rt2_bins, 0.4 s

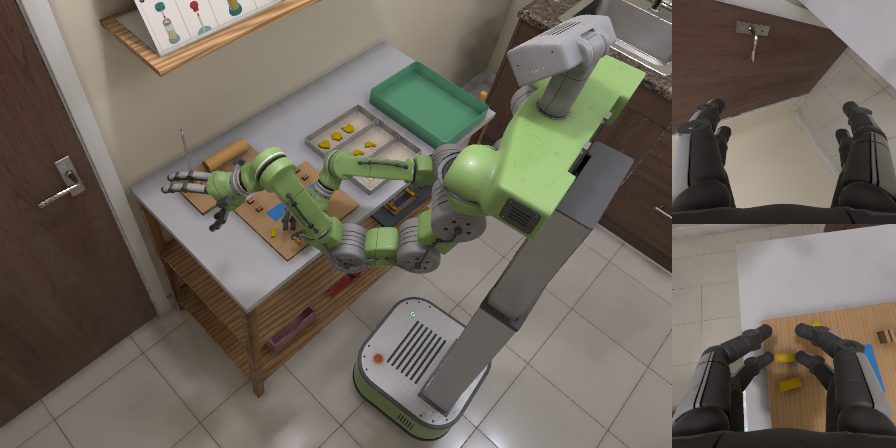R 495 239 921, 14 60 -79, 97 -24 0, 25, tips 18 -20 146, 18 20 147, -18 21 147, -18 -21 147. L 591 493 1218, 66 38 -65, -58 -29 -76, 126, tips 18 74 147, 18 -74 147, -18 -74 147, -18 74 147. Base. Camera -69 919 2190, 31 -50 -81, -78 -62 8

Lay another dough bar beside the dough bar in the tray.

0 127 126 115 128 128 128 205 128 128 128 128 128 128 128 128 128 128 128 128 128 128 128 128 128 128 0 128 128 128 128 128 128 128 128 128 128 128 128 128 128 128
